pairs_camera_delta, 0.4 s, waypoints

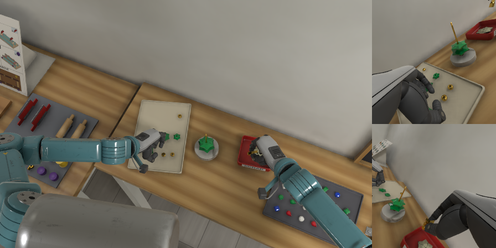R 197 83 1082, -25 16 95, -19 -98 11, 0, tips 15 38 124, 16 55 125, 6 45 62. L -89 90 1208, 26 50 83, -47 81 -35, 9, tips 17 -30 106, 18 -64 107, 6 -43 74. Base. Camera 2038, -7 -44 -89

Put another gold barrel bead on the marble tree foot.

R: position x=+0 y=+0 z=+0 grip=+1 thumb thumb_x=+2 thumb_y=+9 thumb_z=-3 index index_x=+2 index_y=-9 index_z=-3 middle middle_x=+0 middle_y=+0 middle_z=+0 | L: position x=+14 y=+10 z=+16 grip=+2 thumb thumb_x=+0 thumb_y=+1 thumb_z=+1 index index_x=-1 index_y=+0 index_z=+0 middle middle_x=-1 middle_y=+0 middle_z=+0
